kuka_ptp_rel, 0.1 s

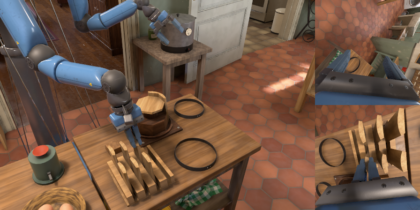R joints 12 17 78 0 -79 -149, 594 -329 140, 28 -6 -96, -67 -73 -15, 12. L joints 10 -2 118 0 -71 -100, 558 303 282, 70 12 -71, 72 -5 70, 94. Torso joints 831. Base. Camera 864 -917 743, -25 78 -58, 95 30 -1

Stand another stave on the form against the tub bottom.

R: PTP_REL {A1 0.08, A2 -0.15, A3 1.31, A4 0.02, A5 -1.15, A6 -0.07}
R: GRIP(0.0)
